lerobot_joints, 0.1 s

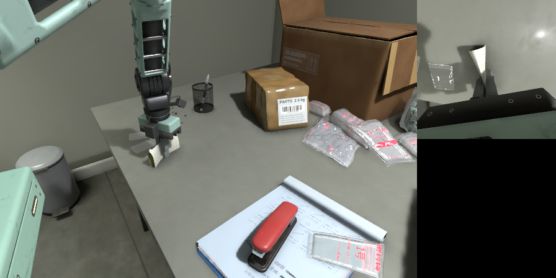R joints -38 64 24 96 -46 31 53, 517 307 12, -1 0 -100, 61 -80 -1, 2. Torso joints 717. Camera 413 -332 443, 31 79 -52, 92 -39 -5
{"j1.pos": -37.6, "j2.pos": 63.9, "j3.pos": 24.5, "j4.pos": 96.0, "j5.pos": -46.2, "j6.pos": 30.6, "j7.pos": 53.5, "grip.pos": 2, "t1.pos": 716.6}

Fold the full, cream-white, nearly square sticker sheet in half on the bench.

{"j1.pos": -32.7, "j2.pos": 64.4, "j3.pos": 28.2, "j4.pos": 97.1, "j5.pos": -45.2, "j6.pos": 27.9, "j7.pos": 49.7, "grip.pos": 1, "t1.pos": 716.4}
